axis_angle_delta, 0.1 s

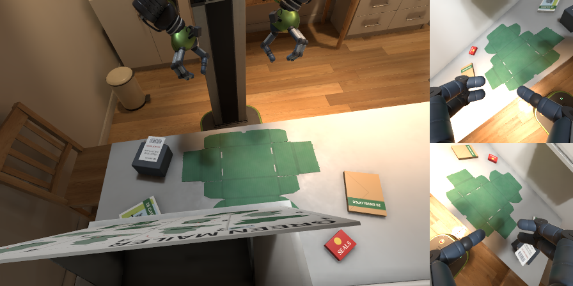R 437 -129 327, 64 17 -75, 63 -68 38, 48, tips 0 -33 129, 12 32 131, -12 32 131. L 436 141 327, 64 -17 -75, -62 -68 -38, 47, tips 0 32 130, 12 -32 130, -12 -32 130. Base. Camera 1021 -83 806, -56 -4 -83, 12 99 -12

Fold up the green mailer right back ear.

right position: 0.0 -0.1 0.0; rotation: 0.75 -0.67 0.04 0.1; thumb: 0.0 0.0 0.0; index: 0.0 0.0 0.0; middle: 0.0 0.0 0.0
left position: 0.0 -0.1 0.0; rotation: 0.44 0.89 0.06 0.1; gripper: 4.8; thumb: 0.0 0.0 0.0; index: 0.0 0.0 0.0; middle: 0.0 0.0 0.0
base: 3.6 2.7 -3.0
